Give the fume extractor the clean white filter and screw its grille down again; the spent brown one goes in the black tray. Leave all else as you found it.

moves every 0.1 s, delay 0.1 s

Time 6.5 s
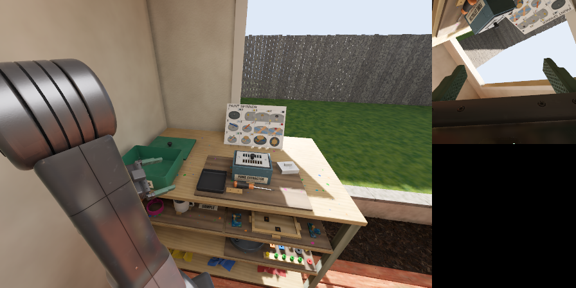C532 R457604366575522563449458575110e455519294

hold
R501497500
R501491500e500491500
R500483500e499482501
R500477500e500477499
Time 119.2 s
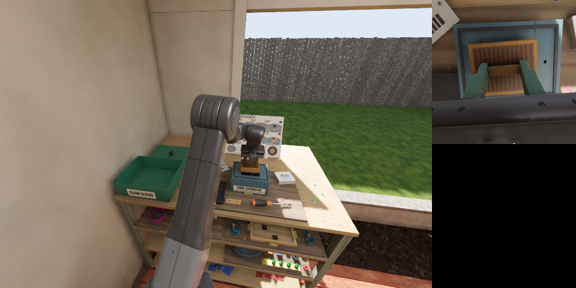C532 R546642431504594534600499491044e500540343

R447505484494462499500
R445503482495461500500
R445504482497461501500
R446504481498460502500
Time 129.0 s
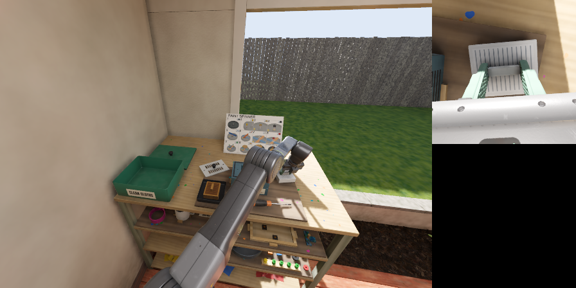C532 R603671441497593537600500508044e538589359

R488450497500504500500
R480446496500505500500
R470453494500506500500
R459468492500506500500
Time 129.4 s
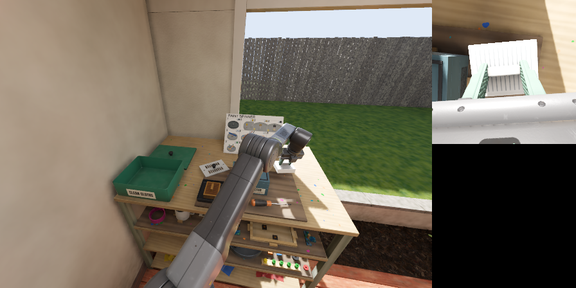C532 R597650440500593537600500502044e532575356

R448484490500506500500
R442496489499506500500
R441499489499506500500
R442499490500506500500
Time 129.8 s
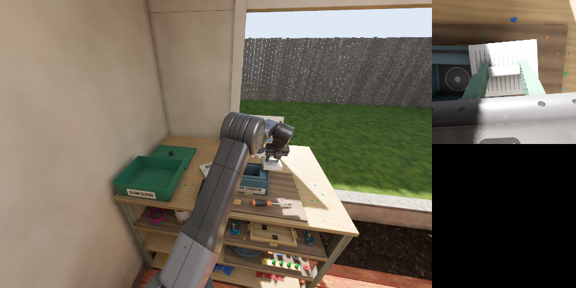C532 R575644436503593537600499492044e518555350

R442497489500506500500
R449498490500505500500
R463501492500503500500
R478505495500502501500
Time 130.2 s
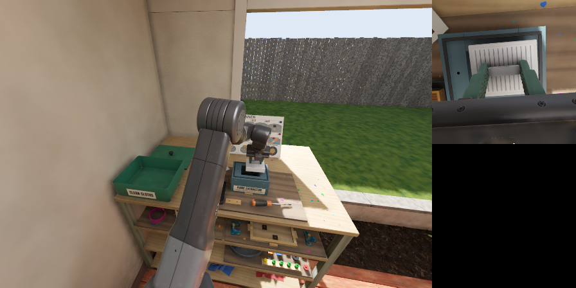C532 R552644432507593536599499484044e504543345

R491506498
R497505499
hold
hold
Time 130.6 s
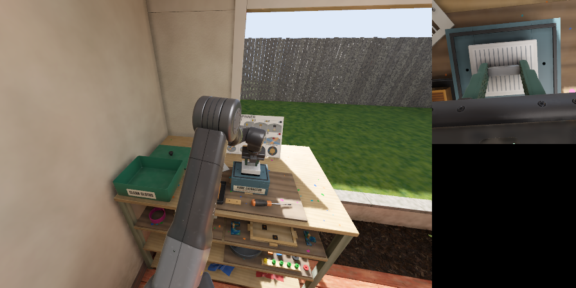C532 R548646432506593536599500483044e501542344

hold
R500500498
R500502499
R500503499
R500503499
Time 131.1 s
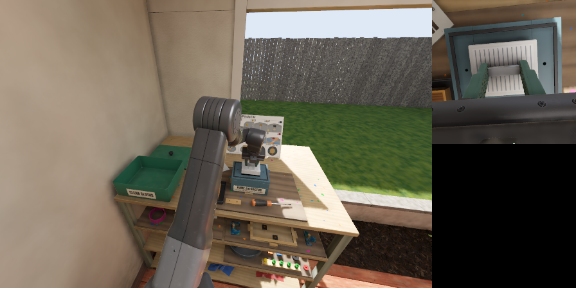C532 R549647432506593536599500483044e501543345

R500504498
R500504498
R499506499
R499508499
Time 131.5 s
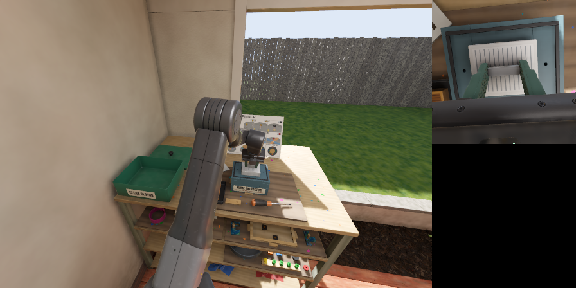C532 R549649432506593536599500483044e502543346

R499512499
R500516498
R500519498
R499520498
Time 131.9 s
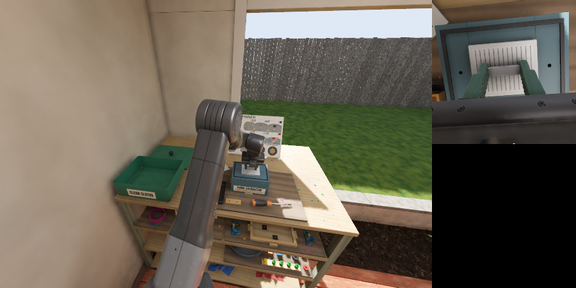C532 R549654432507593537599500483044e503545348

R499518498
R499515499
R499513499
R499511499
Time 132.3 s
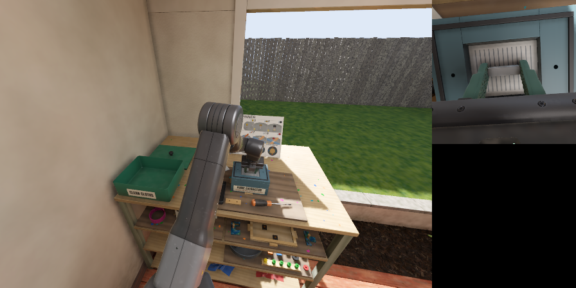C532 R549660432507593537599500483044e504548350

hold
hold
R499502498
R499500498
R499499498
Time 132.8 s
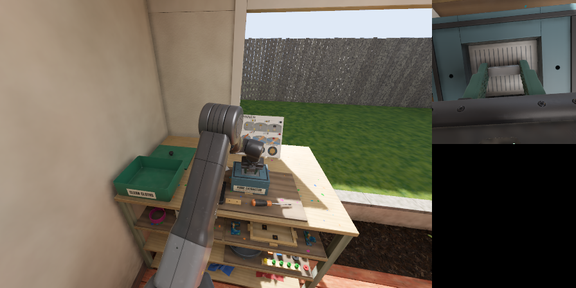C532 R549661432507593537599500483044e504548351

hold
hold
R499499498500500500513
hold
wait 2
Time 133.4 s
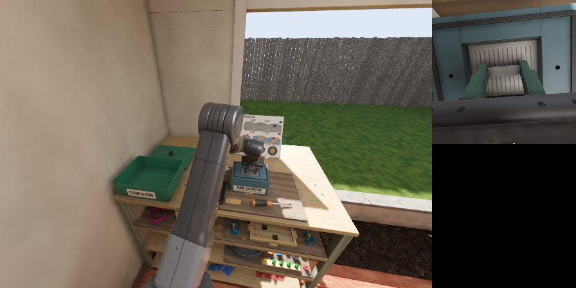C532 R549661432507593537599500483044e504548350

hold
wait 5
R499495499
R499489498
R498480497
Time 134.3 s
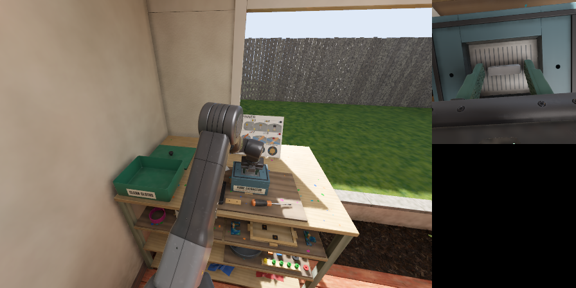C532 R549660432506593537599500483057e504548350

R496472496500499500500
R485473503500497500500
R469482515499495500500
R457491525499493500500
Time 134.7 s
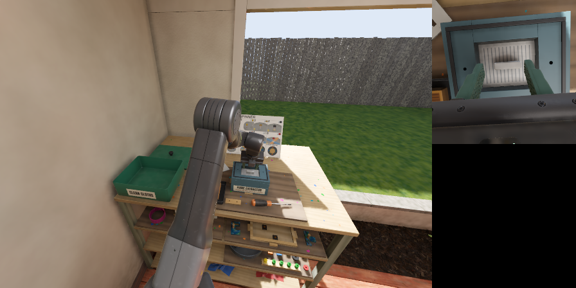C532 R546651432506593537599500485057e501543346

R453496528500492500500
R453499528500492500500
R453499528500492500500
R453500528500492500500
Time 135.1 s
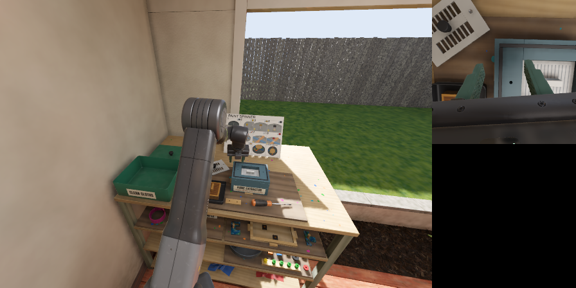C532 R530648442503593536600499495057e492545350

R453500528500492501500
R456508526501492501500
R461522522501492500500
R470530517501493500500
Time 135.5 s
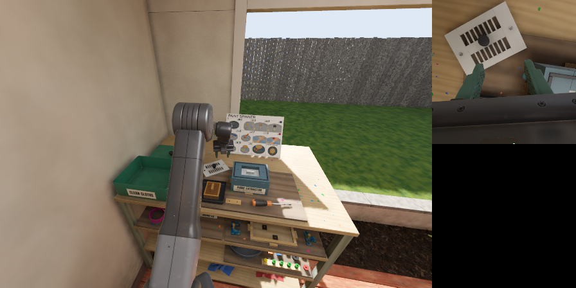C532 R507650456497593536600500508057e484550357

R481529512500494500500
R491522507
R496515504501499501500
R498508501
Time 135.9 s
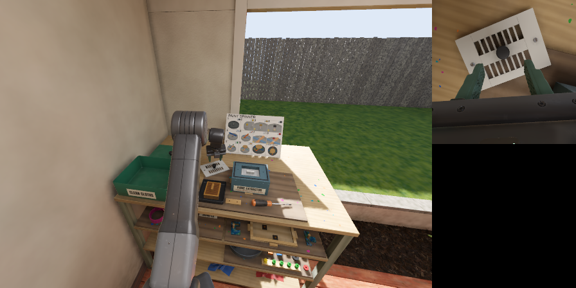C532 R498662462495593535599500516057e481559364

hold
R499499499
hold
hold
R499509503500500499494
